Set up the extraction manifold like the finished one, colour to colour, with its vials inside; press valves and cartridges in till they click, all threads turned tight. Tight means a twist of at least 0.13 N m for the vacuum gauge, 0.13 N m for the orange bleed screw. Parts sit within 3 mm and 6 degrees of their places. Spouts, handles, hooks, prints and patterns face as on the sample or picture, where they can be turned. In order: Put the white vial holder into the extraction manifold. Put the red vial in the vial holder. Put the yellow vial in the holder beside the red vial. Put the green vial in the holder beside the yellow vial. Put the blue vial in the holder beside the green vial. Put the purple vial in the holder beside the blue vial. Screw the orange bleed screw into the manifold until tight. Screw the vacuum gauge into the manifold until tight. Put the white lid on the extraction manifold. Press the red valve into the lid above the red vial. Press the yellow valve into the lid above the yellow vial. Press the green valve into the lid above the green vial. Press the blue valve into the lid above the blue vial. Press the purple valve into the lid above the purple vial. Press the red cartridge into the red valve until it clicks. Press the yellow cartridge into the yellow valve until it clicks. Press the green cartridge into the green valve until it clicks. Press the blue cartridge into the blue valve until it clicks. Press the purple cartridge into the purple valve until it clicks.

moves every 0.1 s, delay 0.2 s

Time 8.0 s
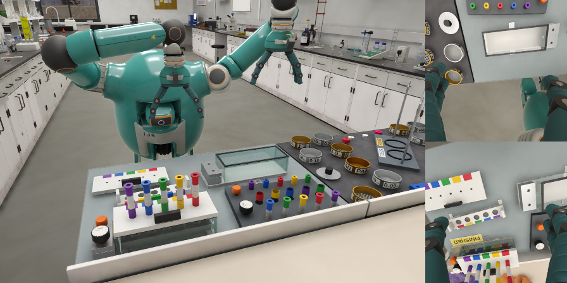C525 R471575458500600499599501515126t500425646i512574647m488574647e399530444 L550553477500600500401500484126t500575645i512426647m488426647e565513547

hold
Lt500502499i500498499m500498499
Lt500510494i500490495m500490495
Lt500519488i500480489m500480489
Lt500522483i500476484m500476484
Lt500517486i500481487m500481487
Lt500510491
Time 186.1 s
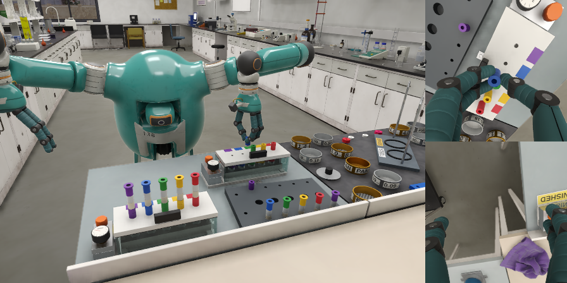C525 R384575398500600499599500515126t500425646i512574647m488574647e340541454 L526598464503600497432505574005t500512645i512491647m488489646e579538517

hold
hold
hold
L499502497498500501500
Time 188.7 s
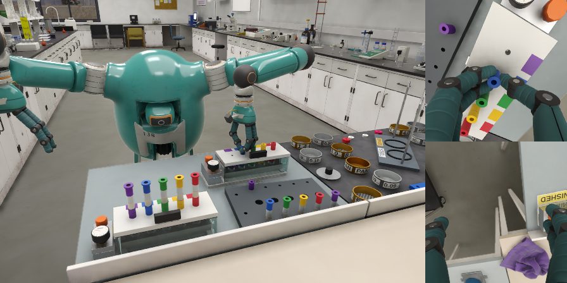C525 R384575398500600499599500515126t500425646i512574647m488574647e340541454 L524608465501600494432505573003t500512644i512492646m488490645e579541517

L500500500500500500500
hold
hold
hold
L500500500
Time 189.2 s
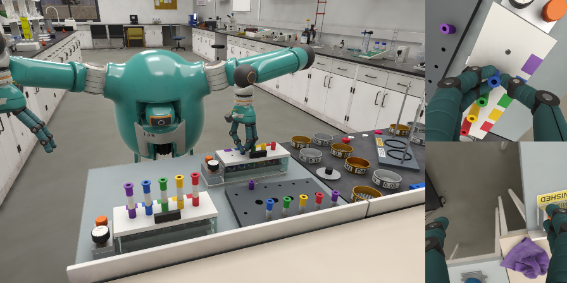C525 R384575398500600499599500515126t500425646i512574647m488574647e341541454 L524607465501600494432505573004t500512644i512492646m488490645e579541517

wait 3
Li500513494m500514495
L500502500t500491497i500507498m500507498
L501504500t500501500i500499500m500500499
L501505500501500500500t500502500i500499500m500498500
Lt500503500i500497500m500497500
Lt500503500i500496500m500496500
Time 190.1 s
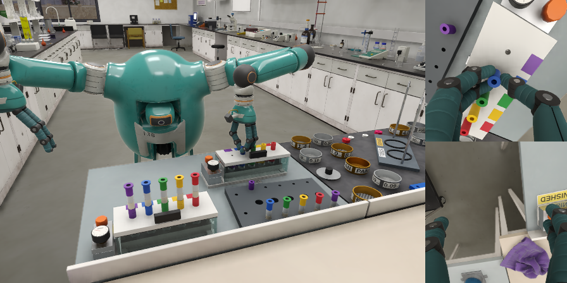C525 R384575398500600499599500515126t500425646i512574647m488574647e340541455 L524608465501600494432505573007t500514645i512491646m488488646e579541517

Lt500505500i500492500m500495500
Lt500505500i500491500
Lt500502501i500494501m500497501
hold
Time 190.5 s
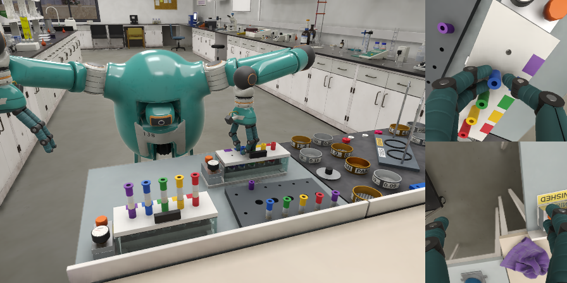C525 R384575398500600499599500515126t500425646i512574647m488574647e340541454 L524609465501600495432505573018t500519645i512484646m488483646e579541517

L500499500i500499500
L500496500
L500492500
L500488500t500501500
L500485500
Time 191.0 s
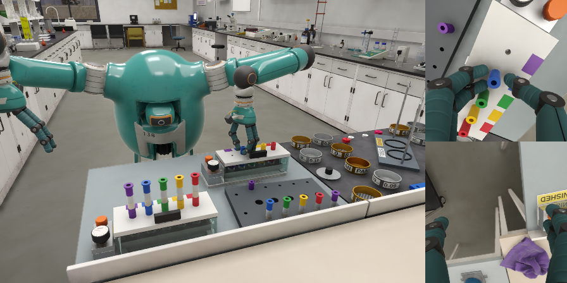C525 R384575398500600499599500515126t500425646i512574647m488574647e340541454 L524608466502600495432505573020t500519646i512481646m488482647e579541517

L502484491
L504485476500499500500
L506495461501497500500
L508508448501495499500
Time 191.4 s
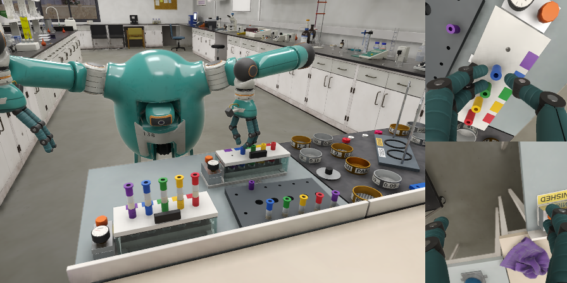C525 R384575398500600499599500515126t500425646i512574647m488574647e340541454 L525602464501600495432505573021t500520646i512481646m488482647e579540517

L509524450501494499500e489512463
L507538461501495499500e490512470
L504538476500497499500e494512481
L502529489
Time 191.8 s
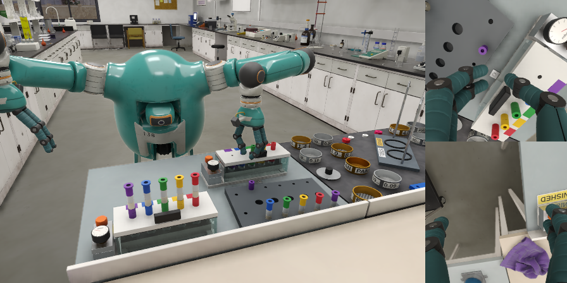C525 R384575398500600499599500515126t500425646i512574647m488574647e340541454 L528605445503600497427504569021t500520646i512481646m488482647e575543503

L501517497
L500506500
hold
hold
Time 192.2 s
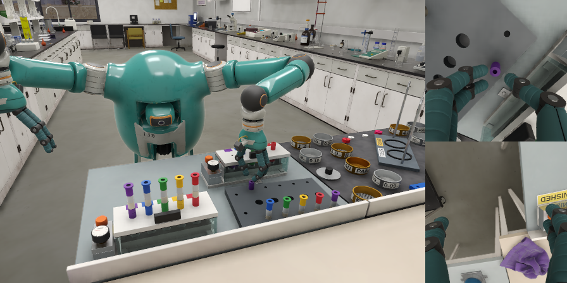C525 R384575398500600499599500515126t500425646i512574647m488574647e341541454 L529617438504600497426504567021t500520646i512481646m488482647e573547497

L500501500
L500506500
L500511500
L500513500
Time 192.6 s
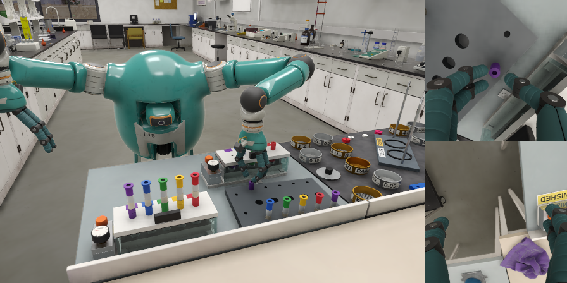C525 R384575398500600499599500515126t500425646i512574647m488574647e340541454 L529618438504600497426505567021t500520646i512481646m488482647e573548497

L501513500
L500508500
hold
L500500500
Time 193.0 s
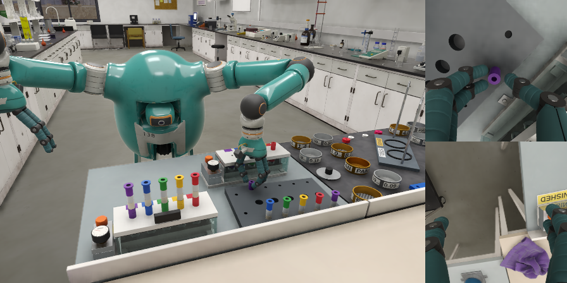C525 R384575398500600499599500515126t500425646i512574647m488574647e340541454 L529623438504600497426505567021t500520646i512481646m488482647e573550497

hold
Lt500495500i500504500m500504500
Lt500494500m500505500
Lt500494500i500504500m500505500
Lt500494500i500504500m500505500
Lt500494500i500504500m500505500
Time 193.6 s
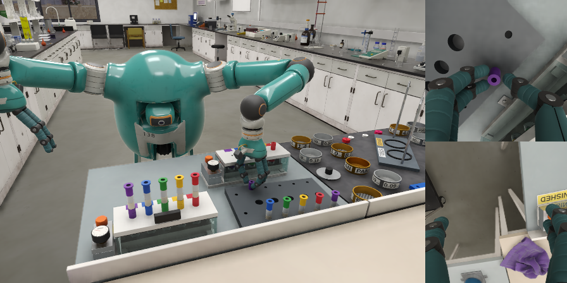C525 R384575398500600499599500515126t500425646i512574647m488574647e341541454 L529623438504600497426505567014t500515646i512484646m488485647e573550497

Lt500497500i500504500m500506500
Lt500497499i500501500m500502499
L500499500t500493496i500504498m500505497
L500496500t500489495i500507497m500507496
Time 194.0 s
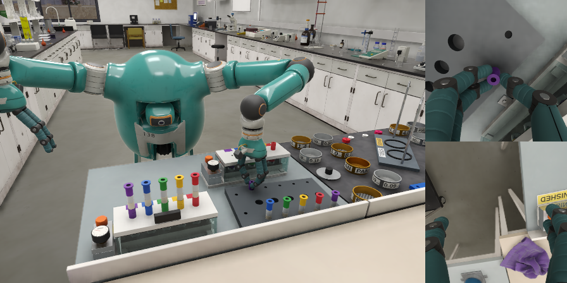C525 R384575398500600499599500515126t500425646i512574647m488574647e341541454 L529623438504600497426505567007t500512646i512487647m488488648e573550497

L500491500t500489494i500508496m500509496
L500485501i500508497
L498474504t500490496
L495465509500502500500
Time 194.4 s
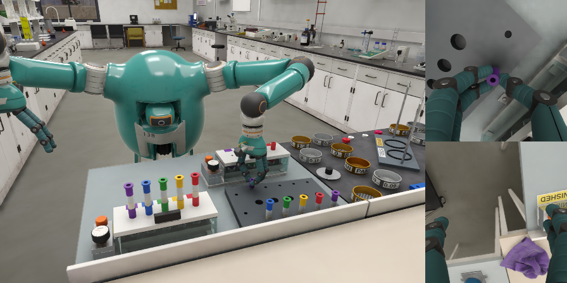C525 R384575398500600499599500515126t500425646i512574647m488574647e341541454 L529619438504600497426505567005t500510645i512488646m488489646e573548497

L487462524500505500500
L480464539500507500500
L476474547500507500500e504484519
L476486547501506500500
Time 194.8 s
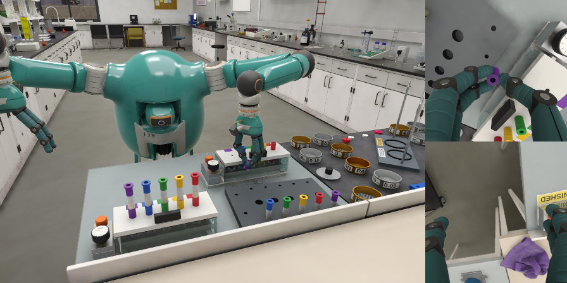C525 R384575398500600499599500515126t500425646i512574647m488574647e341541454 L525606446503600496429505570005t500510645i512488646m488489646e574544501

L483500534501504500500
L490509519
L496508508
L499503502
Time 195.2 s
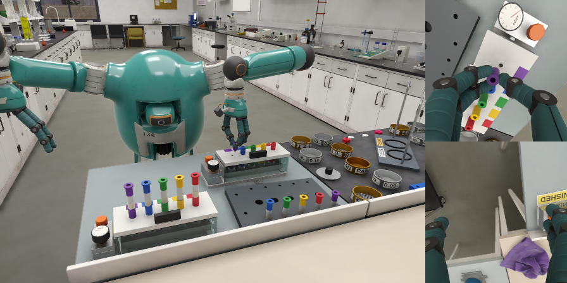C525 R384575398500600499599500515126t500425646i512574647m488574647e340541454 L517601462503600496435505575005t500510645i512488646m488489646e576540507

hold
hold
L498502499499500500500
L496503498
L497504499499500500500
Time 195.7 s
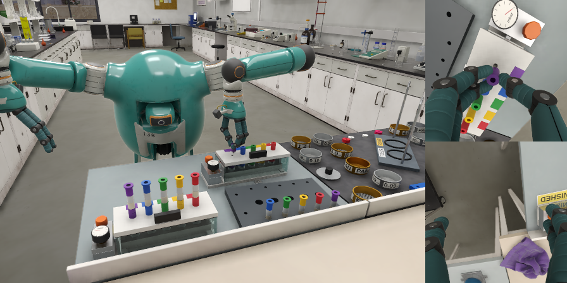C525 R384575398500600499599500515126t500425646i512574647m488574647e340541454 L516603463503600496434505575005t500510645i512488646m488489646e576540507

L499504499
L500504500
L500503500
hold
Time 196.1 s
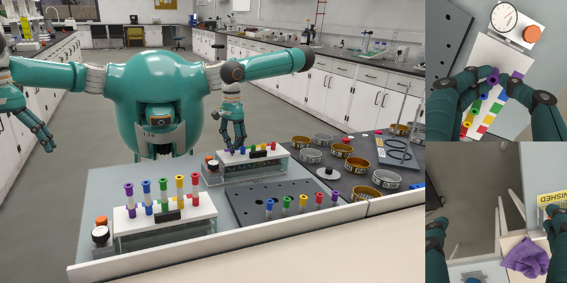C525 R384575398500600499599500515126t500425646i512574647m488574647e340541454 L515604463503600495434506575005t500510645i512488646m488489646e576541506

hold
L500498500
L500495500
L500495499
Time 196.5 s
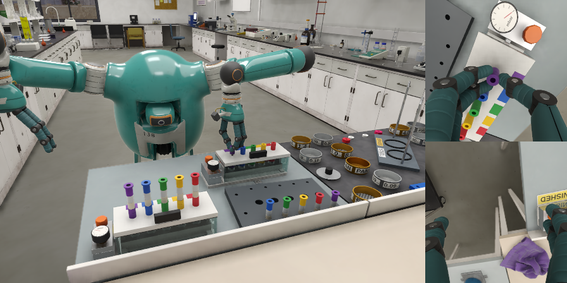C525 R384575398500600499599500515126t500425646i512574647m488574647e340541454 L515605463503600495434506575005t500510645i512488646m488489646e576541506

hold
hold
hold
L500501500500500501500
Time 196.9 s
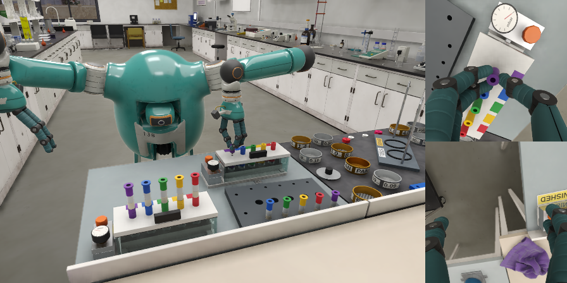C525 R384575398500600499599500515126t500425646i512574647m488574647e340541454 L515603463503600495434506575005t500510645i512488646m488489646e576541506

L501502500
L501504500
L500505500
hold
hold
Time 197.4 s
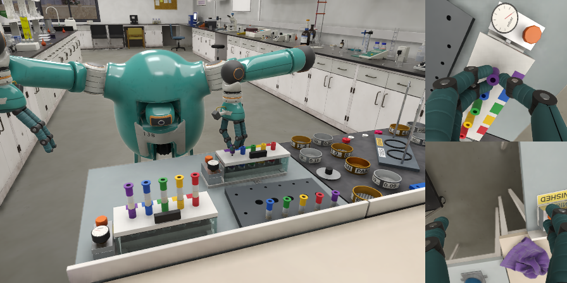C525 R384575398500600499599500515126t500425646i512574647m488574647e340541454 L515605463502600495434505575005t500510645i512488646m488489646e576541507

hold
L500498500
L500495500
L500495500
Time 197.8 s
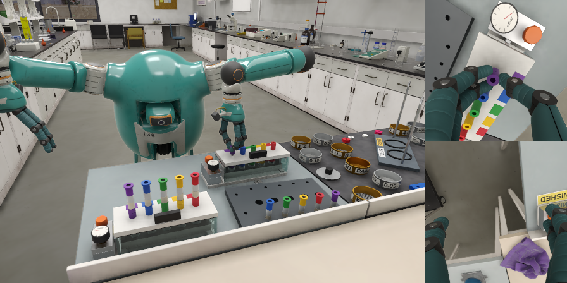C525 R384575398500600499599500515126t500425646i512574647m488574647e340541454 L515605463502600495434505575005t500510645i512488646m488489646e576541507

hold
hold
hold
L500501500501500500500
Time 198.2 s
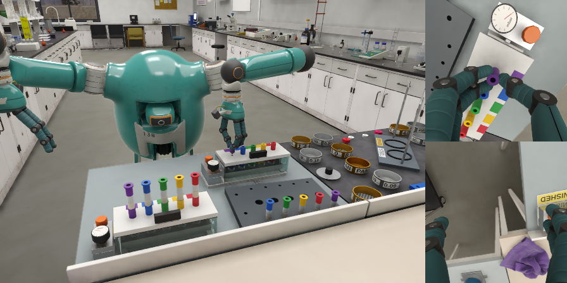C525 R384575398500600499599500515126t500425646i512574647m488574647e340541454 L515603463502600495434505575005t500510645i512488646m488489646e576541507

L500503500
L500504500501501500500
L500504501
L500503500
hold
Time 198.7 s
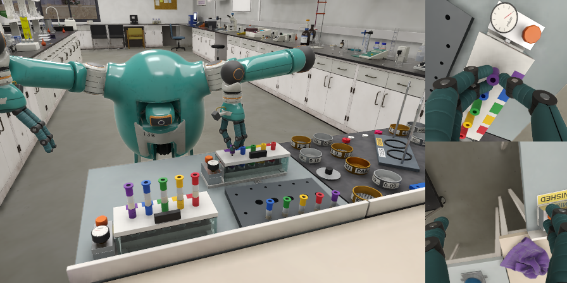C525 R384575398500600499599500515126t500425646i512574647m488574647e340541454 L515605463502600496435504576005t500510645i512488646m488489646e576541506

hold
L500498500
L500495501500499500500
hold
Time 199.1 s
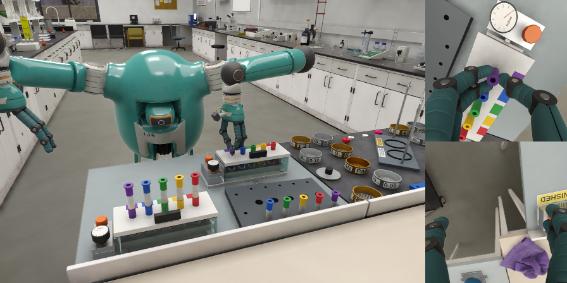C525 R384575398500600499599500515126t500425646i512574647m488574647e340541454 L515605463502600496435504576005t500510645i512488646m488489646e576541506

L500498500
hold
hold
L500501499
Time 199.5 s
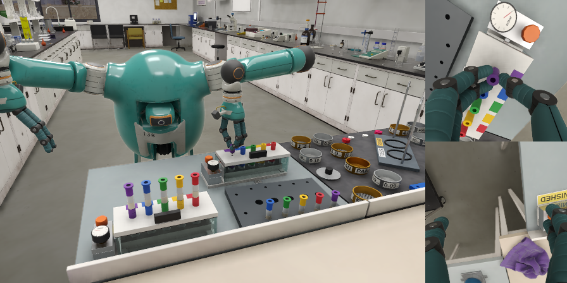C525 R384575398500600499599500515126t500425646i512574647m488574647e340541454 L515603463502600496434504575005t500510645i512488646m488489646e576541506

L500502499499500500500
L500504500
L500504500
L501503500
hold
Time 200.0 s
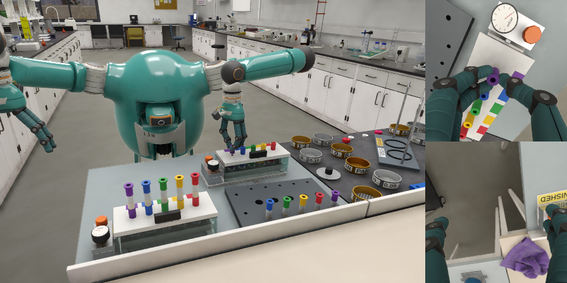C525 R384575398500600499599500515126t500425646i512574647m488574647e340541454 L515604463502600495434505575005t500510645i512488646m488489646e576541506

hold
L500501500
L500500500
L500497500
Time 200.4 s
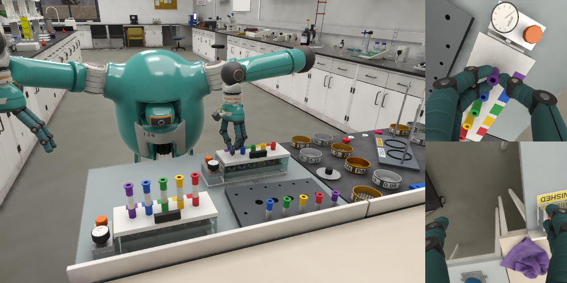C525 R384575398500600499599500515126t500425646i512574647m488574647e340541454 L515605463502600495434505575005t500510645i512488646m488489646e576541507

L500495500
L500496500
hold
hold
